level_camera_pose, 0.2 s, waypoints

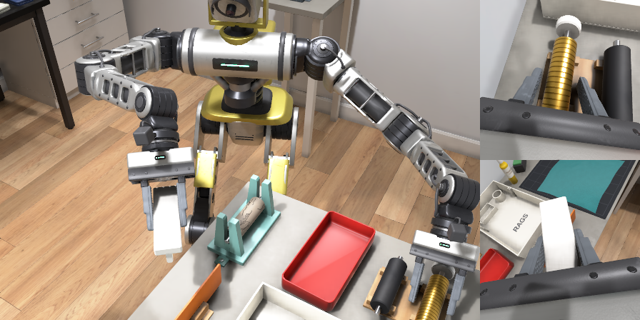R -132 597 570, 11 64 -76, -99 0 -14, 43. L 342 772 527, -28 70 -66, -85 14 51, 56. Base. Camera 1599, -1 63 78, 100 2 0
R467649392511564424401500486043 L586693382472570434415514551056 B500500500

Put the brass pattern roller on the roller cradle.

R467649392511564424401500486032 L586687382
